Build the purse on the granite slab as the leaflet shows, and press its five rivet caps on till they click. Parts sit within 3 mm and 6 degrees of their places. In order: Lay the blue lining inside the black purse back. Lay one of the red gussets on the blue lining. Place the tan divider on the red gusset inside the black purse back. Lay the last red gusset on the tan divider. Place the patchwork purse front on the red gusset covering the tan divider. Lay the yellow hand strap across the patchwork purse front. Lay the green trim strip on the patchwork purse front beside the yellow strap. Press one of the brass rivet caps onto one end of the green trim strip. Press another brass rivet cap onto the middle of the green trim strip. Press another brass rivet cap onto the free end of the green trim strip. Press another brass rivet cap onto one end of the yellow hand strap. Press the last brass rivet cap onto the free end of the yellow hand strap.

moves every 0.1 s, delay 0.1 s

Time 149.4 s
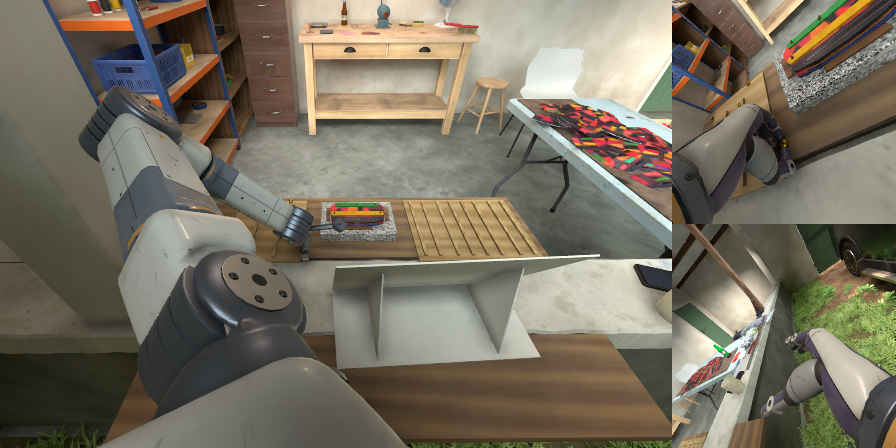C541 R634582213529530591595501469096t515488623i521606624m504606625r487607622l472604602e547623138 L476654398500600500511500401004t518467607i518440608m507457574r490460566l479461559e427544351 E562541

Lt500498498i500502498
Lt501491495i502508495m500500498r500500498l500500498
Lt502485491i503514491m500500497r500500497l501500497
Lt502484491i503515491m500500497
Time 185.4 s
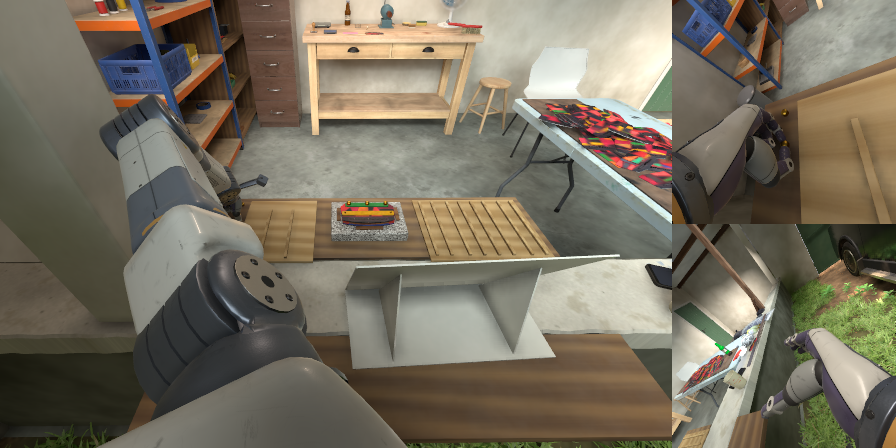C541 R634582213529530591595501469096t515488623i521606624m504606625r487607622l472604602e547623138 L419654435500600500540500408001t517465606i518443608m506456569r490460561l479461555e431548354 E562541

L501497500t502492496i502509495m500500497l500499498
L502490500t502493496i502508495m500500497r500499497l500499498
L511485499m500500497l500499498
L525484496500499500500m500499498
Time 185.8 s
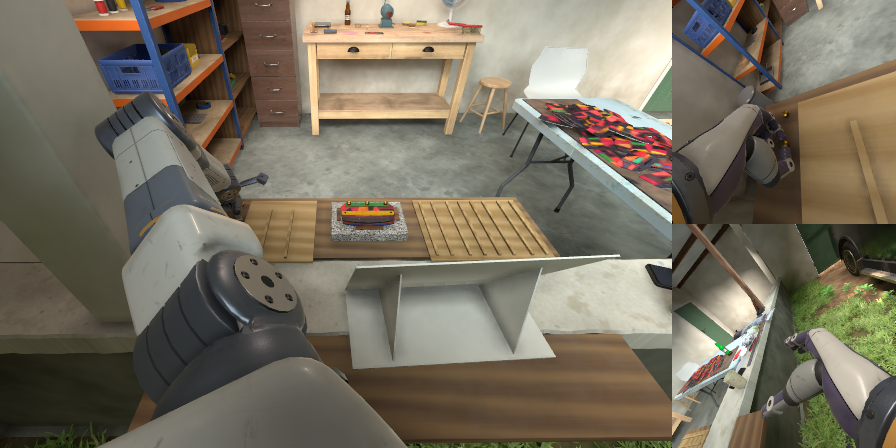C541 R634582213529530591595501469096t515488623i521606624m504606625r487607622l472604602e547623138 L420651435500600499540499408001t518466606i519443608m506456565r491460558l479460552e430547353 E562541

L541486494500499500500m500499498r499499499l500499499
L549488493
L553490493500499500500t501490495i501510494r499498499
L555491493t501489494i502511493
